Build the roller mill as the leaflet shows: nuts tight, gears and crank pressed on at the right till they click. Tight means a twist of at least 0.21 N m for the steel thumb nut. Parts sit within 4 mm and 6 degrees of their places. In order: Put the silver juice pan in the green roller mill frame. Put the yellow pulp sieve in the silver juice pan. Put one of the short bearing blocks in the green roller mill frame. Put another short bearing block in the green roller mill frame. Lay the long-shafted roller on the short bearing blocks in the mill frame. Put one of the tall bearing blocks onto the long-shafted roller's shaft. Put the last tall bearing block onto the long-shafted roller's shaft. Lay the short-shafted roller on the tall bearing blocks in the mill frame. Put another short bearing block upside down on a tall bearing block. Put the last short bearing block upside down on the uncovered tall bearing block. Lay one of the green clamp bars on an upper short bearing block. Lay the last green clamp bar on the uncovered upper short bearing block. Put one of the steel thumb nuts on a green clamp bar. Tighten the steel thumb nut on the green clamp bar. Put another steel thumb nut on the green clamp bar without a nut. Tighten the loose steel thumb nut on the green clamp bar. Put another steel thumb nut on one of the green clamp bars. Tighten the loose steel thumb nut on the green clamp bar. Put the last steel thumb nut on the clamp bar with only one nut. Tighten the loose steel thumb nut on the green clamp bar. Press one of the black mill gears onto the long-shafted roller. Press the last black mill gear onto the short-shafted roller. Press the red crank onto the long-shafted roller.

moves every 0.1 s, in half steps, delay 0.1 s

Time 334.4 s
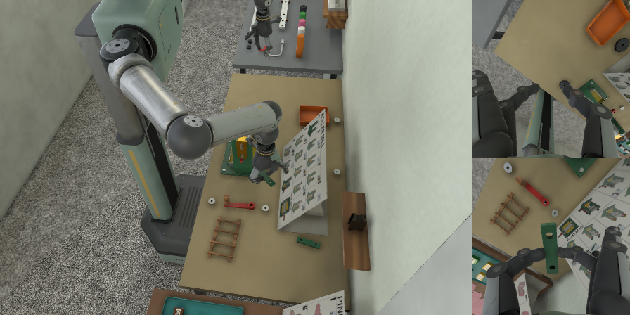C551 R509749437500600500577500564015t500483628i523589640m500515630r477578645e468645390 L514734593500600500550500414038t500529645i523400631m500473647r477397629e474638648

R484480618500470500500
R486482616502472500500e561490565
R484486616502472500500e563488577
R486488616500472500500e562494586
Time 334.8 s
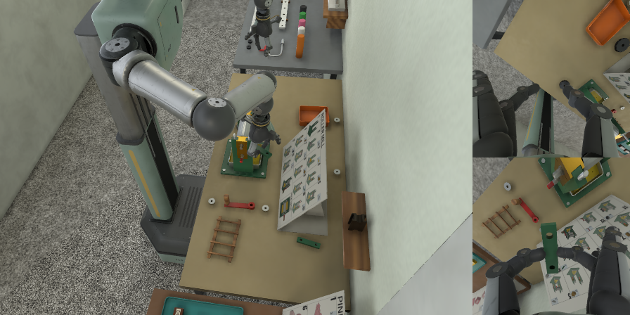C551 R507744463500600500561500579015t500483628i523589640m500515630r477578645e481644404 L514734593500600500550500414038t500529645i523400631m500473647r477397629e474639648

R484490618500470500500e560476600
R486492618502470502500e555474605 Le500504498
R486492618500470500500e547484604
R485494614500472500500e537500608
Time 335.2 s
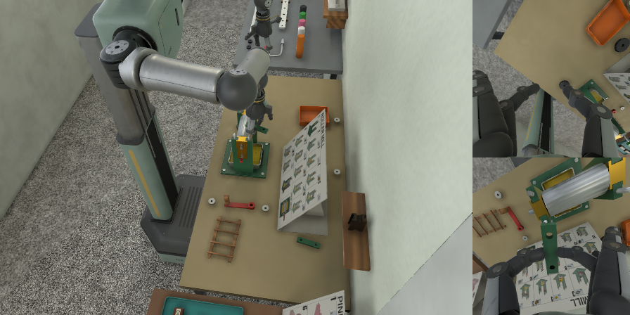C551 R504742489500600500541500591015t500483628i523589640m500515630r477578645e494640427 L514734593500600500550500414038t500529645i523400631m500473647r477397629e473639648

R484498606500474500500e528502601
R486500593502478500500
R490504577502482500500
R491510560502484500500
